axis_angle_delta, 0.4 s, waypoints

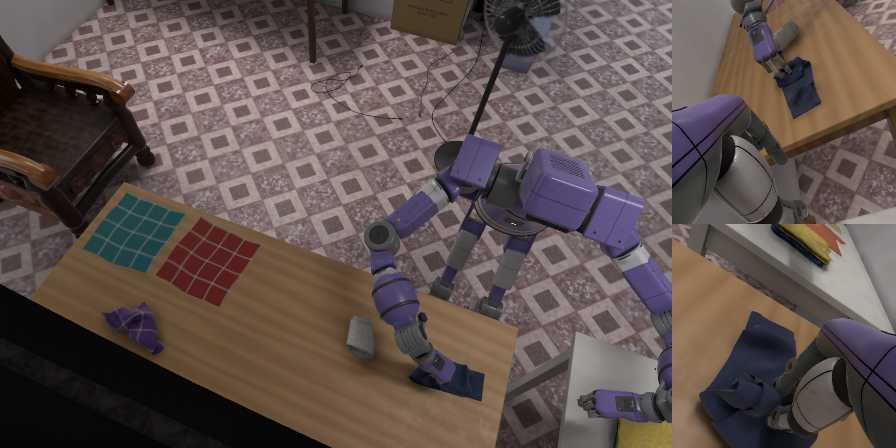R 552 -59 842, 0 2 -100, 9 100 2, 3, tips 14 34 126, 25 51 126, 6 53 126, -10 43 56. L 501 317 972, 1 0 -100, -26 97 0, 24, tips 15 -19 124, 15 -74 125, 7 -43 74, -10 -40 66. Base. Camera 964 -211 2184, -47 -21 -86, -43 90 1

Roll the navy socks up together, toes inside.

right position: 0.0 0.1 0.3; rotation: -1.00 0.07 0.04 13.8; gripper: 0.0; thumb: 0.2 1.7 -0.5; index: -0.3 -0.8 -0.3; middle: 0.0 -0.8 -0.4; ring: 0.0 0.0 0.0
left position: 0.0 0.0 0.0; gripper: 2.4; thumb: 0.0 0.0 0.0; index: 0.0 0.0 0.0; middle: 0.0 0.0 0.0; ring: 0.0 0.0 0.0
base: 0.0 0.0 0.0
